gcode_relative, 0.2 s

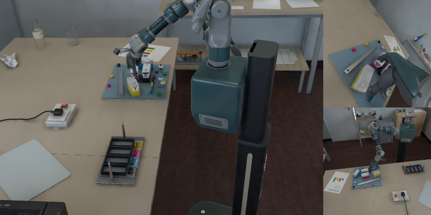R 579 -342 872, 0 0 -100, 67 -74 0, 96, tips 15 -12 123, 23 106 124, 6 106 125, -10 40 66, -21 39 59. Base. Camera -220 1079 1768, 34 -75 -57, -92 -38 -5

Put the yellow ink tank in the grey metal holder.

G91 G1 X-0.6 Y9.1 Z-11.6
M100 (base) -0.1 0.3 0.0
